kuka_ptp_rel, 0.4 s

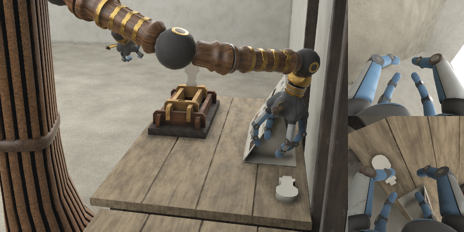R joints 46 70 -89 64 83 -93 -75, 737 -377 932, -24 13 -96, -6 99 15, 86, tips 0 -53 179, 53 0 179, 0 53 179, -53 0 179. L joints 107 99 -142 110 0 -58 17, 301 925 980, 26 81 -53, -76 51 40, 51, tips 0 35 179, 36 0 179, 0 -36 179, -35 0 179. Torso joints 445. Base. Camera 294 -1710 1500, 9 94 -33, 100 -9 0

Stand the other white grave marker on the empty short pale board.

R: PTP_REL {A1 3.88, A2 -2.72, A3 -2.66, A4 0.60, A5 -10.17, A6 10.16, A7 -13.05}
R: GRIP(85.7)
L: GRIP(51.5)
